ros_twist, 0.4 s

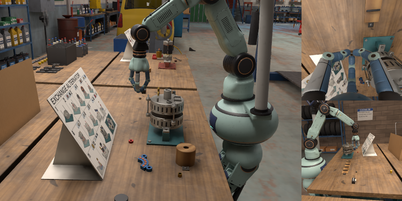R 464 147 152, 1 0 -100, -83 56 -1, 8, tips 0 -12 146, 10 6 146, -10 6 146. Base. Camera 358 1418 536, 4 -95 -32, -100 -5 3

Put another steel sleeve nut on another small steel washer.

twist: {linear: {x: -0.075, y: 0.182, z: 0.077}, angular: {x: -0.02, y: 0.00, z: 1.36}}
gripper: {position: 0.000}
thumb: {thumb_x: 0.000, thumb_y: 0.000, thumb_z: 0.000}
index: {index_x: 0.000, index_y: 0.000, index_z: 0.000}
middle: {middle_x: -0.002, middle_y: -0.004, middle_z: -0.001}
cmd_vel: {linear: {x: 0.000, y: 0.000}, angular: {z: 0.000}}
